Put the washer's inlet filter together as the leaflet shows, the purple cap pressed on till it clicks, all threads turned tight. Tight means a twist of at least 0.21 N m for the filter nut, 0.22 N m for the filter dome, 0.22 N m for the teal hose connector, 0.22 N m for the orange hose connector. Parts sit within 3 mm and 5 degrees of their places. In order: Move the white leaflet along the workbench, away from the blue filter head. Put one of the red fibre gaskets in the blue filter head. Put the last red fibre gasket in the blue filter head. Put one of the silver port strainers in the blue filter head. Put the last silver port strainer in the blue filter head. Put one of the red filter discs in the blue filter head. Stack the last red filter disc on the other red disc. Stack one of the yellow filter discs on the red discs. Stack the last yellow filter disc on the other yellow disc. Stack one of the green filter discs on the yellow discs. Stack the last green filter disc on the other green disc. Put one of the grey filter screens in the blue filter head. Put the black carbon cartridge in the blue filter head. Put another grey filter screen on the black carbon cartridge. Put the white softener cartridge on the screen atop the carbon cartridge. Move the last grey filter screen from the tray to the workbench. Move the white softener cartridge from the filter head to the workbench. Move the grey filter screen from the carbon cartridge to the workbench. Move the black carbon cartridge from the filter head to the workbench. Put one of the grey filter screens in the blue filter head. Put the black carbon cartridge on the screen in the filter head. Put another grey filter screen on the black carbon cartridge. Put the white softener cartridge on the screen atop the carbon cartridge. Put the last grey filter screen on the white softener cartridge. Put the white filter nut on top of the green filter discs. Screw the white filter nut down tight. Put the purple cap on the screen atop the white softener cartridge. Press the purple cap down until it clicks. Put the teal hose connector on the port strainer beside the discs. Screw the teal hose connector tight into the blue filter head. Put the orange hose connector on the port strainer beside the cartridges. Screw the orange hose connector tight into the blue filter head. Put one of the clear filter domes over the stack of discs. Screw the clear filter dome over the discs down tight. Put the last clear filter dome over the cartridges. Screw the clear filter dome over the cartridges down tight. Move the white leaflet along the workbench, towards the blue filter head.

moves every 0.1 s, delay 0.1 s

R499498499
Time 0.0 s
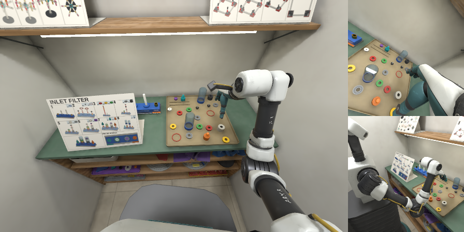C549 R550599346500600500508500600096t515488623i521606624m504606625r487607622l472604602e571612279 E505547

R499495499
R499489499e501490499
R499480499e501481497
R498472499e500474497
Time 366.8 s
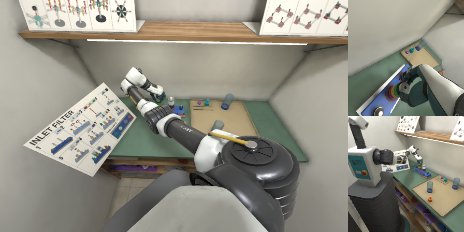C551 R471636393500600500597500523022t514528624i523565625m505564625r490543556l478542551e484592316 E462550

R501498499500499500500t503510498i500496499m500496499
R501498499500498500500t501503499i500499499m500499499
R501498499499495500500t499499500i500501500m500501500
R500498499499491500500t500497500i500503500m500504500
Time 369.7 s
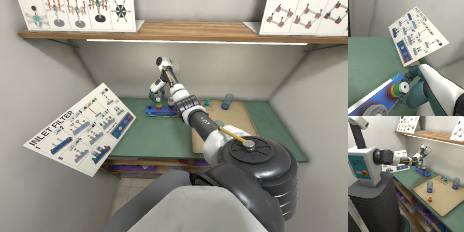C551 R471636393500600500408500461034t515522625i523571625m506572625r490540566l479539559e512592330 E462550

R499498497
hold
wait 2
Rt500506500i500495500m500495500
hold
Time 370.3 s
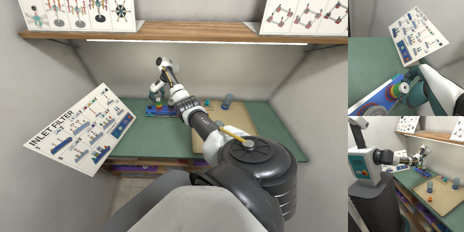C551 R470636393500600500408500461034t515522625i523571625m506572625r490540566l479539559e512592329 E462550

Rt500505500i500495500m500495500
Rt500501500i500495500m500495500
Ri500499500m500495500
Rt500502500i500499500m500499500
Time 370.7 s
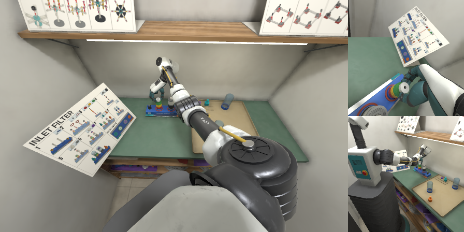C551 R470636393500600500408500461024t515526625i524566626m506565626r490540566l479539559e512592329 E462550

Rt501508498i500497499m500499499
Rt501512497i500495499m500497498r500500497l500500498
R500498498500502500500l501500497
R500498498500514500500i499494498m500495498r500500497
R500498498500528500500r500500497l501501498
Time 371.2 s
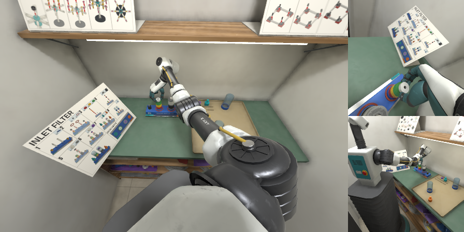C551 R471636393500600500406500467022t515528624i524565626m507564625r491540563l479539557e514595328 E462550

R500498498500537500500t501511497l500500498
R500498498500544500500t502512497i499494499r500500497l500500498
R500498498501551500500t503512497r500500497l500500498
R499498498501557500500i499493498m499495498l500501498
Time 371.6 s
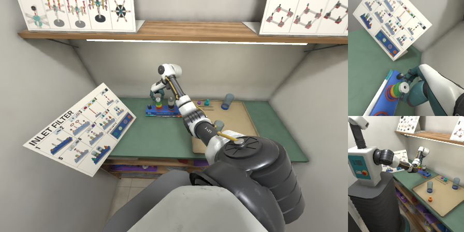C551 R471636393501600500403501523022t514528624i524565626m507564625r491540559l479540554e523610319 E462550

R499498498500560500500t503513497m499494498r499501498l500501498
R499498498500562500500l500501498
R499498499500561500500
R499498499500562499500r500501499l500501499
